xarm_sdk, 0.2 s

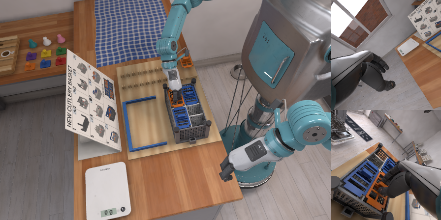R 471 -82 126, -1 1 -100, 18 98 1, 16, tips 15 31 124, 21 61 126, 4 62 125. L 480 390 393, 0 0 -100, -100 1 0, 40, tips 15 -19 124, 21 -74 125, 4 -74 125. Base. Camera 706 564 1027, -15 -54 -83, -94 34 -5
right.set_servo_cartesian([471.1, -81.7, 126.0, 179.3, -0.5, 169.6])
right.set_gripper_position(141)
right.move_thumb(15.1, 30.5, 124.5)
right.move_index(20.9, 60.8, 126.0)
right.move_middle(3.8, 62.2, 125.4)
left.set_servo_cartesian([479.5, 390.4, 392.9, -179.9, -0.2, -90.5])
left.set_gripper_position(354)
left.move_thumb(14.8, -19.1, 124.2)
left.move_index(21.0, -73.9, 125.2)
left.move_middle(4.2, -74.3, 125.4)
base.move(0.0, 0.0, 0.0)

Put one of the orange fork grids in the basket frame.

right.set_servo_cartesian([471.1, -81.9, 125.2, 179.2, -0.5, 169.6])
right.set_gripper_position(237)
right.move_thumb(15.1, 24.1, 124.5)
right.move_index(20.9, 64.9, 126.1)
right.move_middle(3.8, 64.7, 125.4)
left.set_servo_cartesian([479.6, 390.4, 393.0, -179.9, -0.2, -90.5])
left.set_gripper_position(353)
left.move_thumb(14.6, -18.8, 124.0)
left.move_index(21.0, -74.1, 125.2)
left.move_middle(4.3, -74.5, 124.9)
